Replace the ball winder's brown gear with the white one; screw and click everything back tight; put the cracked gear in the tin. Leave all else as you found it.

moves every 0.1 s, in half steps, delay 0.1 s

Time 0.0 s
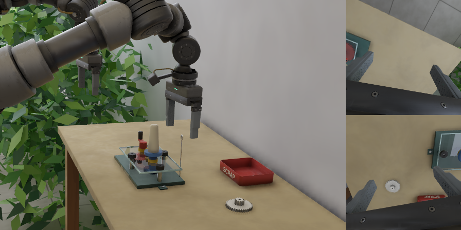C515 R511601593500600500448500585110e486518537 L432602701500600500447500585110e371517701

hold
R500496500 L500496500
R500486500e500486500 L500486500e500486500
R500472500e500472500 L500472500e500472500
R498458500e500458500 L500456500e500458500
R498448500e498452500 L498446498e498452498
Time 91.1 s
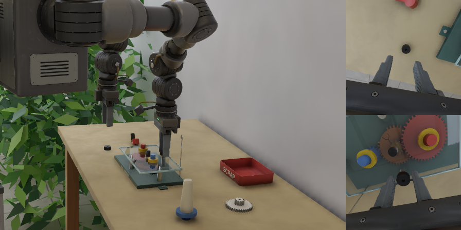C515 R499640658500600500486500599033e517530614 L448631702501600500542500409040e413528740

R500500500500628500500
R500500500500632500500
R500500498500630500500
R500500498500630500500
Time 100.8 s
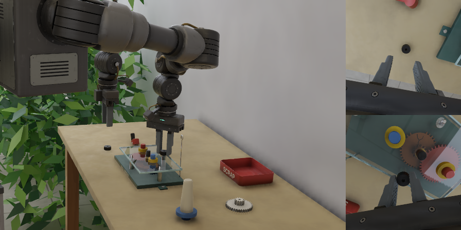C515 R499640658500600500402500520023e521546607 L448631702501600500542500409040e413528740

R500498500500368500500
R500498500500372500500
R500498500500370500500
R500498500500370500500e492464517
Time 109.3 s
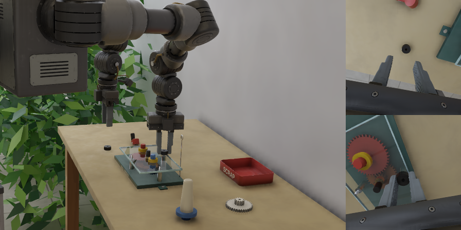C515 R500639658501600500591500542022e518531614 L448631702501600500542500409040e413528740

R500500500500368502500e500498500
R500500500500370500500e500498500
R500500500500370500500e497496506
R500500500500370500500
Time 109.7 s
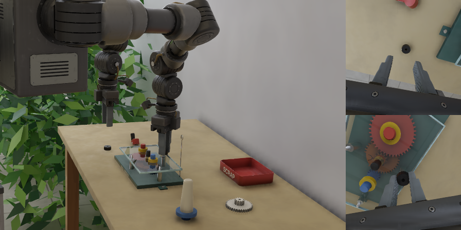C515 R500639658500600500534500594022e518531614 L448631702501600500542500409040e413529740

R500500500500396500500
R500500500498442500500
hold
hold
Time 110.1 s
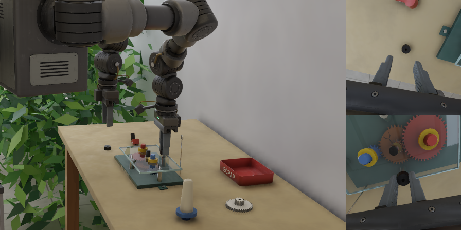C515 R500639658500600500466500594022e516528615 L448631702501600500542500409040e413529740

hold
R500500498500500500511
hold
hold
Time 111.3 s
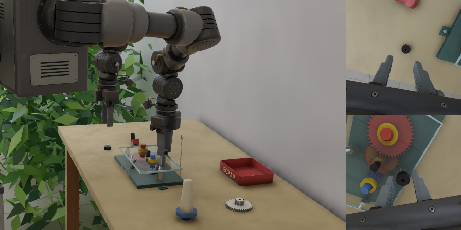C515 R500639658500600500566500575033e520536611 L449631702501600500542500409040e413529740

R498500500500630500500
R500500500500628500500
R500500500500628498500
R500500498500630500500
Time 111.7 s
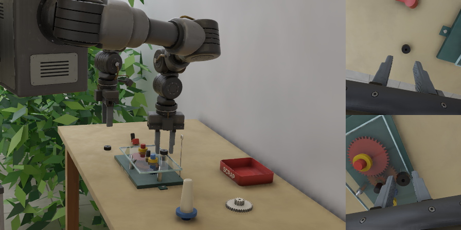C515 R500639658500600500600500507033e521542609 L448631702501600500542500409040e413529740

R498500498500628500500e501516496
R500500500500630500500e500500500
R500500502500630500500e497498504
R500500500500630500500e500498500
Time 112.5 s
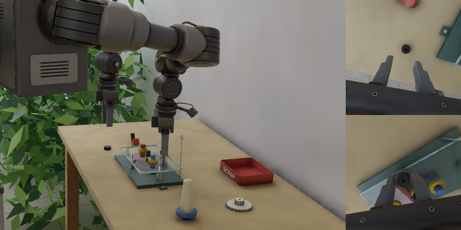C515 R500639658500600500497500400024e521546607 L449631702501600500542500409040e413529740

R498500500500502500500
R498500500500474500500
R498500500500428500500
R498498500498390500500
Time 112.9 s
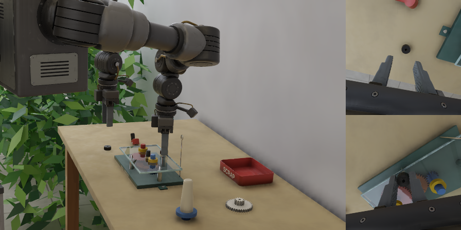C515 R500639658500600500516500401023e521545608 L449631702500600500542500409040e413529740

R498498500498372500500
R498498498500368500500
R498498498500370500500e494460515
R500498498498370500500
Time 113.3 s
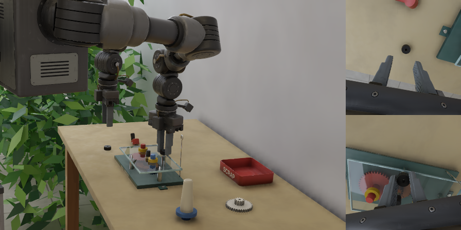C515 R500639658500600500580500440023e521540609 L449631702500600500542500409040e413529740

R500498498500370500500
R500498498500372500500
R500498498498372500500
R500498498500372500500e495488509
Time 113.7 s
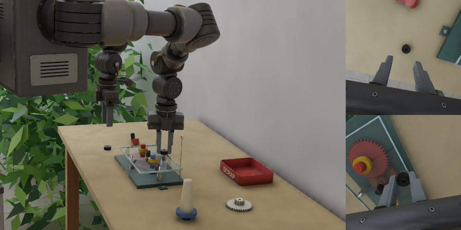C515 R499639658500600500597500524023e519533613 L448631702501600500542500409040e413529740

R502498498500370500500e500498502
R502498498500370500500e502502498
R502500498500372500500e500498498
R502500498500370500500e497494504
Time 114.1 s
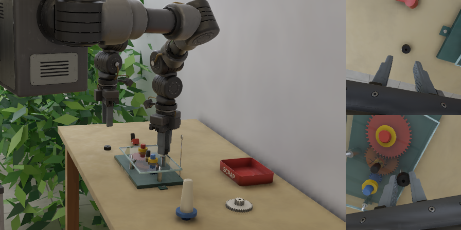C515 R499639658500600500544500590023e518531614 L448631702501600500542500409040e413528740

R502498498500370500500
R502496500500396498500
R502492500500444498500
R502492500
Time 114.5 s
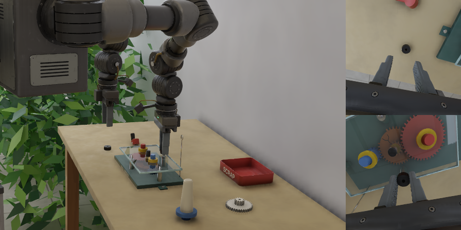C515 R499639658500600500468500595023e517528615 L448631702501600500542500409040e413529740

hold
hold
hold
R500478500
R500452500
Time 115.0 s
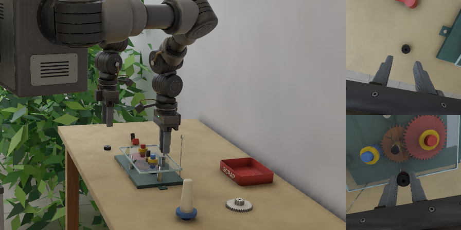C515 R500638658500600500466500594023e516526615 L449631702501600500542500409040e413529740

R500426500
R500410498
R500400498
R501402496498506500500
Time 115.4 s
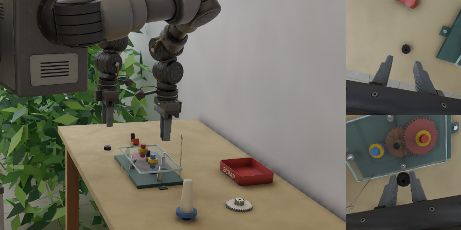C515 R500623658500600500466500594023e518512612 L449631702500600500542500409040e413529740

R510418483500528500500
R525440467500556502500
R537468449500582502500
R547490438500600502500
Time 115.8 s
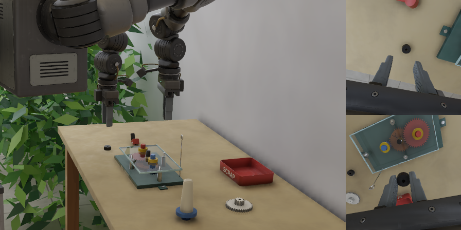C515 R503608654500600500490500600023e523504604 L448631702501600500542500409040e413529740

R550508432500610500500
R550514430500616500500
R550518430498618500500
R550520430498618500500e544526427 L500500498500500500490
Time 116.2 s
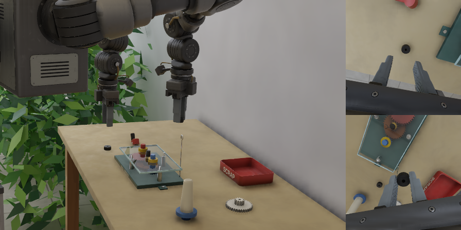C515 R512609640500600500561500579023e534509590 L449631702501600500542500409040e413529740

R550520430500616500500e539522427 L512496484
R550520430500618498500 L527492465500502500500
R552520429500618498500 L549486438e576490462
R552524429500616500500 L566482416500504500500
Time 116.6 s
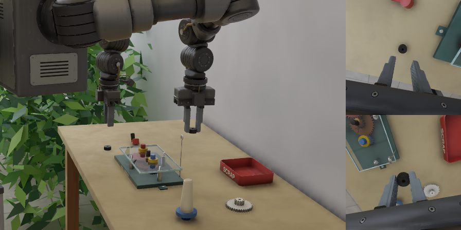C515 R521612629500600500598500520023e540513579 L451630699501600500541499409030e417528738

R552536431500616500500 L581478400500504500500
R548554434500610500500 L586478393500504500500
R535572452500580500500 L586478391500504500500
R520588473500546500500 L586478393500504500500e598488405
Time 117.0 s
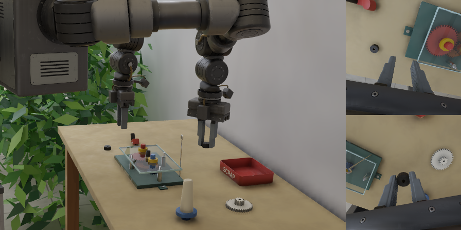C515 R532621613500600500579500439023e545524561 L468626678501600500539500408030e442527721

R507604491500520498500e497572506 L581480396500504500500e589486401
R500614498e492576517 L576484404500504500500
R498600500e489568519 L561498424500504500500
R498578500500498500500e490556513 L542516447
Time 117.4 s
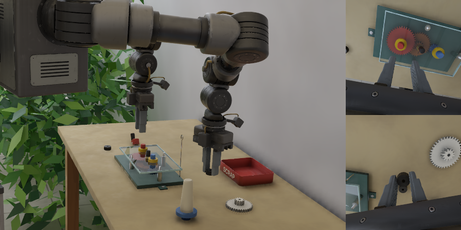C515 R534642611500600499570500428023e544538563 L484622658500600500536500407030e457525703

R500552502e493536509 L520526474
R498534502 L505528493
R498518502 L500520502
R498506500500500500517
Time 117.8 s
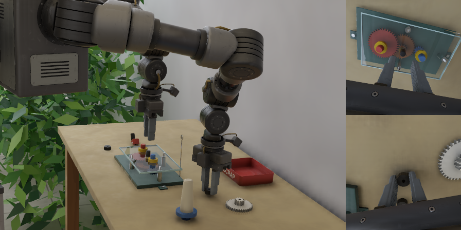C515 R534652611500600500570500429023e543544565 L488627653500600500536500407030e460529699

R500500500
hold
hold
hold
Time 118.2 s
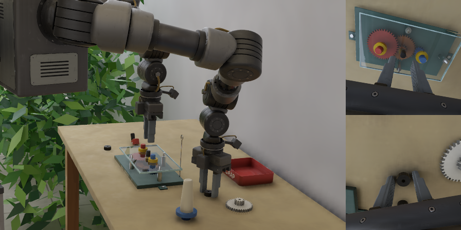C515 R534653611500600500570500429040e543544565 L488628653500600500535500406030e460529699

hold
hold
hold
R500482500 L500514498
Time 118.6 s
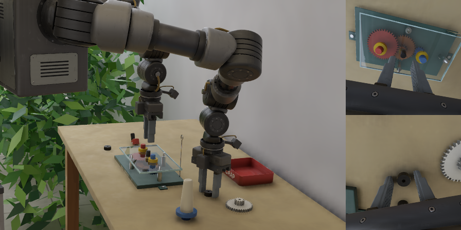C515 R534653611500600500570500429040e543544565 L488628653500600500535500406030e460529699

R500466500500504500500 L500530500
R500454500500524500500 L498546500
R500454498500548500500 L498552500
R502458498500574500500 L500546500
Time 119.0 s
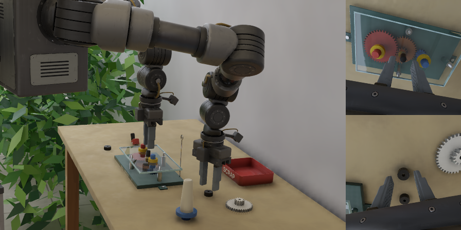C515 R534646611500600500562500422040e544541564 L487634653500600500535500406030e460533698

R501466496500594500500 L500534500500500500470
R501470496500604500500e504492484 L500518500
R503470496500608500500
R502468498500610500500 L500500500
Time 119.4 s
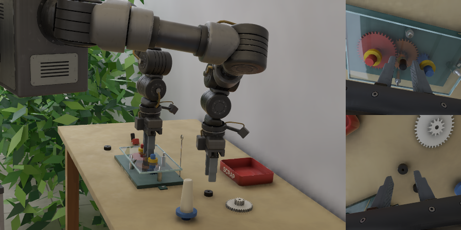C515 R534638610500600500495500400040e545539559 L487640653500600500535500406016e460539697

R500468498500608500500
R501472496500600500500
R502474498500592500500
R502482498500570500500e500494498
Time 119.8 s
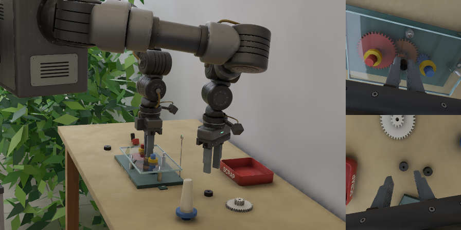C515 R534632610500600500432501426040e545539556 L488640653500600500535500406013e460539697

R500488498498548500500e502482502
R500492500500524500500
hold
R500498500500502500500
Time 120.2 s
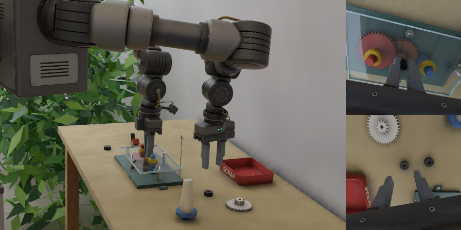C515 R535631610500600500418500443040e546537556 L487640653500600500535500406013e460539697

hold
hold
L500478500
L500458502
L497442506
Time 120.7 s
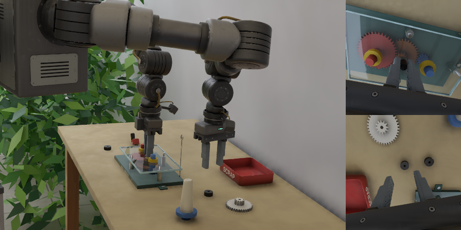C515 R535631610500600500418500443040e545537556 L488638653500600500535500407013e460536698

L492440513
L483446532
R498496500 L476462555
R497478504 L470478571
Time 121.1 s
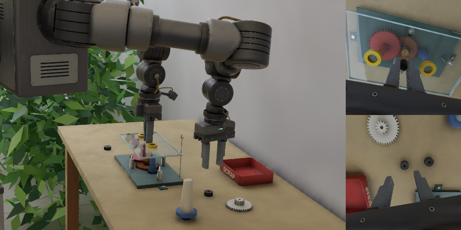C515 R535631610500600500418500443040e545536556 L486627658500600500535500406013e456528704

R493456509e503458510 L467492578e457482561
R474440529500504500500e500438532 L464498582e453486564
R453434550500506500495e491426563 L464500582e447490563
R431444571500508500500e482440588 L462504584e443496563
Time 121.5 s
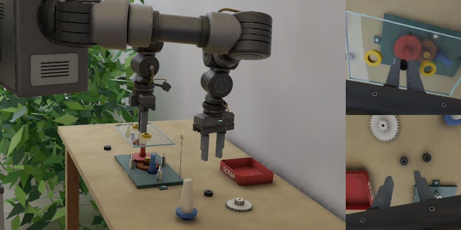C515 R532622613500600500417501445040e545526562 L479626673500600500535500406013e446526717

R419458586500510500500e474460601 L464504586e437496560
R410472596500512502500e459466619 L462506588e434492555
R408480598500512502500e451474620 L464504586
R405484602500512500500 L464504584
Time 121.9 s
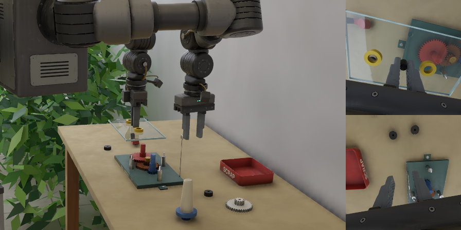C515 R518615628500600500414500450035e541520578 L473627688500600500535500406013e437525725

R401490603500512500500 L464504586
R401498603500512500500e421496618 L462506584
R401506603500512500500e412490613 L464504586
R409522598502512500500e413510599 L464504584
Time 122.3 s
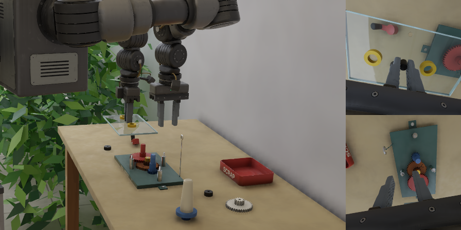C515 R496613651500600499409500458035e523518608 L465628707500600500535500406013e421524736

R420540584502510500500e420534582 L464504582
R446556555502508500500 L470500569
R474564525e470560526 L479502552
R495558507e491558509 L488500529
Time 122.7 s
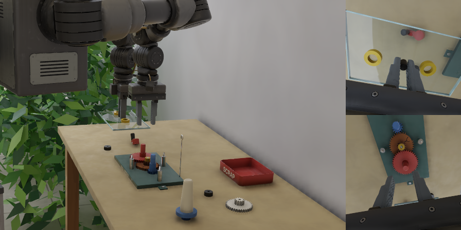C515 R482621666500600499407500464035e511526620 L458629722500600500535500406013e412524741

R502542500e495536503 L497498510
R502522498500500500500e498518500
hold
hold
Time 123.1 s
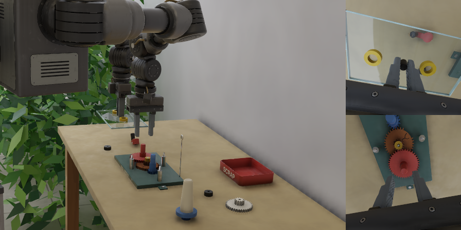C515 R482628666500600500407500464035e510531620 L457629725500600500535500406013e410524741

L500498500
hold
R500508498
R500522498
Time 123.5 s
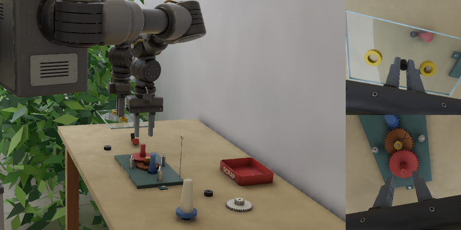C515 R482629666500600500407500464035e510531620 L457629725500600500535500406013e410524741

R498538498
R498550500
R500548500
R502540498
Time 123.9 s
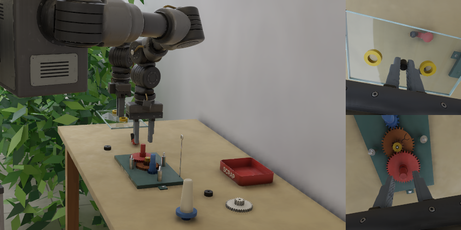C515 R482635666500600500407500464035e509536621 L457629725500600500535500406013e410524741

R500526498502500500500
hold
hold
hold
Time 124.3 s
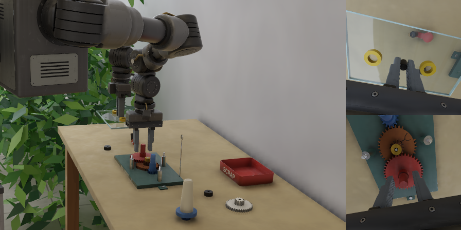C515 R482641666500600500407500464035e508541620 L457629725500600500535500406013e411524741

R500500500500500500465
hold
hold
hold
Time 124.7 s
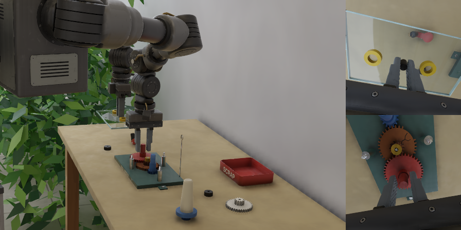C515 R482641666500600500407500464015e508541620 L457629725500600500535500406013e411524741

hold
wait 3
R500480500
R500458498
R508434497e514450498
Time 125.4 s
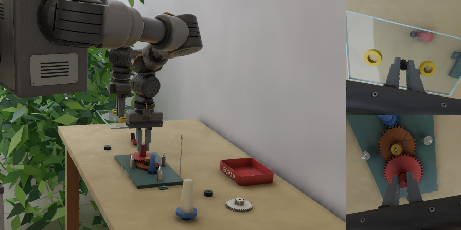C515 R482639666500600500407500464015e509538620 L457629725500600500535500406013e411524741

R519426497e519440493
R552436491
R581458485
R608486481
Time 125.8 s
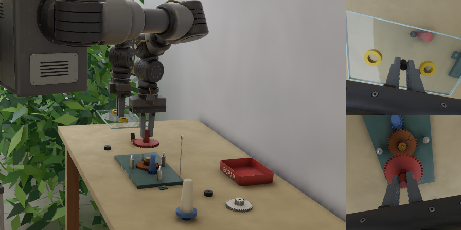C515 R486627665500600500407500464015e513530618 L457629725500600500535500406013e411524741

R620508478
R622524479
R612532479
R585544484
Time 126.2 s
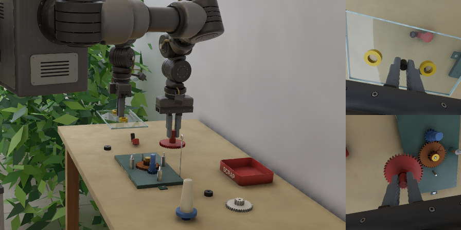C515 R509627661500600500407500464015e522529609 L457629725500600500535500406013e411524741

R556552490
R527556496
R508552499e489532509
R498542500
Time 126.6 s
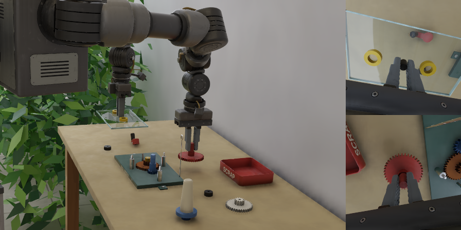C515 R522637659500600500407500464015e524536607 L457629725500600500535500406013e411524741

R498530500
R498516500
R500506500500500500520
hold
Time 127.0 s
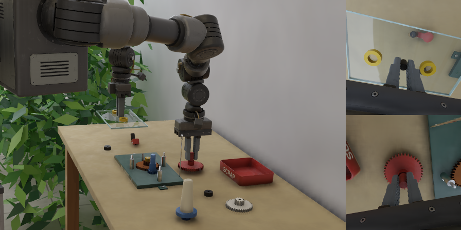C515 R521644659500600500407500464015e522540608 L457629725500600500535500406013e411524741

hold
hold
hold
hold
R500480498
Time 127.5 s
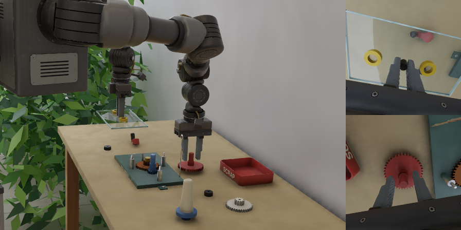C515 R522644659500600500407500464035e522540608 L457629725500600500535500406013e411524741

R500460498
R500442500
R492440499
R470446496
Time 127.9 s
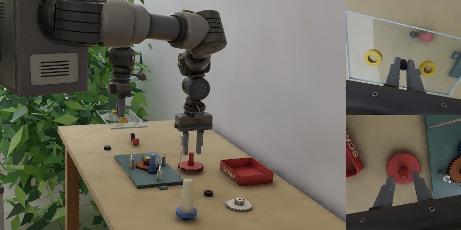C515 R522638659500600500407500464035e524535607 L457629725500600500535500406013e411524741

R443456490500500500497
R411470484e499476506
R391476483e490482513
R379484481e483496524
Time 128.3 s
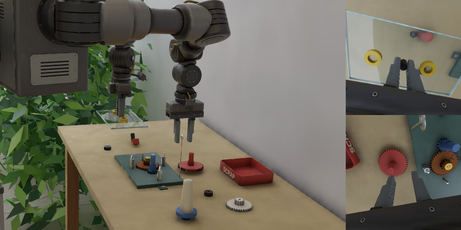C515 R509628657500600500407501464032e524528607 L457629725500600500535500406013e411524741

R387490482e479504523
R413506484e479510523
R445520488
R473530494
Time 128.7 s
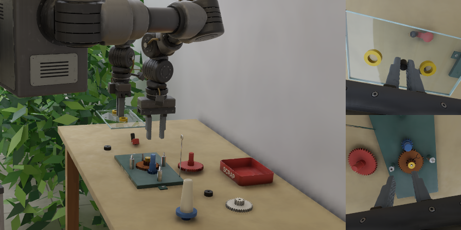C515 R489627654501600500407501464032e520530611 L457629725500600500535500406013e411524741

R490528499
R500518500
hold
hold
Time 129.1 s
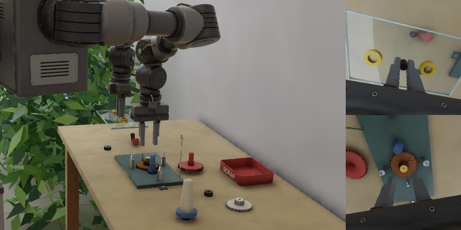C515 R487632654500600500407500464032e519533612 L457629725500600500535500406013e411524741

hold
R500514500
R500530500
R498546498
